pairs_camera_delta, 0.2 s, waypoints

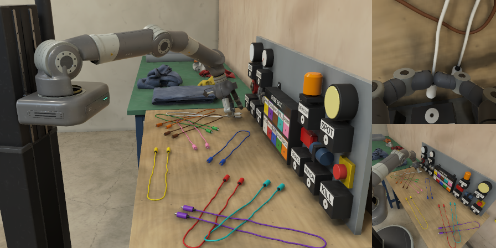R 223 -43 1822, 35 90 27, 23 -36 90, 0, tips 0 -13 157, 30 102 173, 0 9 159, -30 103 173. Base. Camera 573, -1 -95 -32

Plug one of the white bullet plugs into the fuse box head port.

position x=-5 y=-13 z=-10 rotation rx=+0.1 ry=-0.2 rz=+0.0 thumb thumb_x=+0 thumb_y=+2 thumb_z=-1 index index_x=+0 index_y=+2 index_z=-1 middle middle_x=+0 middle_y=-3 middle_z=-1 ring ring_x=+0 ring_y=+10 ring_z=-6 | base forward=+0 left=+0 turn_left=+0.0
